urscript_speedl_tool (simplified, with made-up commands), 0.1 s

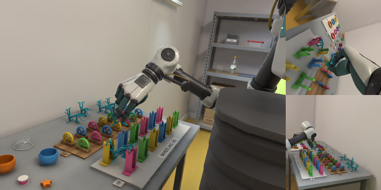R -37 237 611, -45 88 16, -41 -4 -91, 1, tips 15 36 124, 24 52 125, 6 54 125, -10 43 56, -22 42 51. Base. Camera 359, 3 26 96, 100 -10 0

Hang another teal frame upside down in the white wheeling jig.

speedl(in_tool([0.117, 0.015, -0.051, -0.04, 0.07, -0.02]), a=5)
rq_move(255)
set_thumb([0.000, 0.000, 0.000])
set_index([0.000, 0.000, 0.000])
set_middle([0.000, 0.000, 0.000])
set_ring([0.000, 0.000, 0.000])
set_little([0.000, 0.000, 0.000])
set_base([0.000, 0.000, 0.00])
